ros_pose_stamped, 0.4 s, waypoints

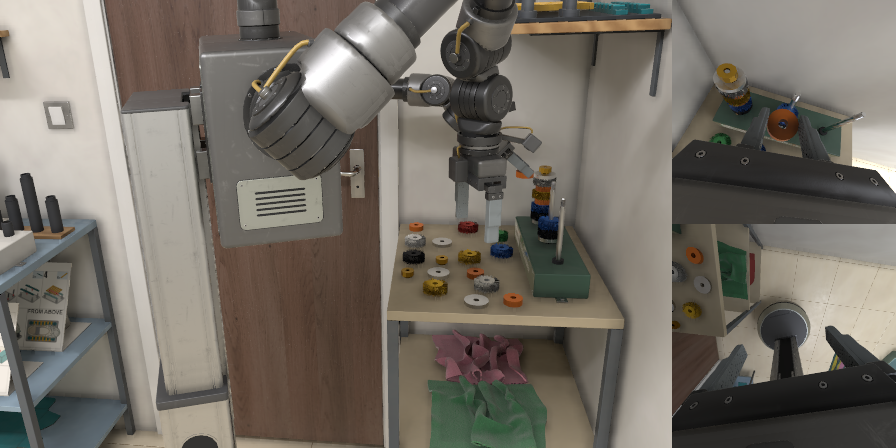R 377 -89 298, 0 0 -100, 0 -100 0, 110. L 697 346 245, 72 -19 -67, -26 -97 0, 41. Base. Camera -36 -998 670, 18 92 -35, 98 -20 -4
right_pose: {position: {x: 0.3766, y: -0.0888, z: 0.2982}, orientation: {x: 1.000, y: 0.000, z: 0.000, w: 0.000}}
right_gripper: {position: 0.1100}
left_pose: {position: {x: 0.6967, y: 0.3456, z: 0.2452}, orientation: {x: 0.905, y: -0.121, z: 0.404, w: 0.052}}
left_gripper: {position: 0.0405}
base: {forward: 0.0000, left: 0.0000, turn_left: 0.000}

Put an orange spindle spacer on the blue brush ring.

right_pose: {position: {x: 0.3767, y: -0.0885, z: 0.2984}, orientation: {x: 1.000, y: 0.000, z: 0.000, w: 0.000}}
left_pose: {position: {x: 0.6993, y: 0.3248, z: 0.2482}, orientation: {x: 0.905, y: -0.124, z: 0.403, w: 0.053}}
left_gripper: {position: 0.0313}
